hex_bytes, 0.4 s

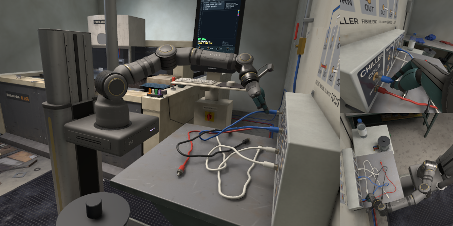R 338 200 736, 50 82 -29, -52 1 -86, 0, tips 8 32 104, 14 45 106, 6 38 53. Base. Camera 318, 1 28 96, 100 -3 0

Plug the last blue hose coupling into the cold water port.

8857DC84C800800800FED8008008008008008008008008007FB7FF800
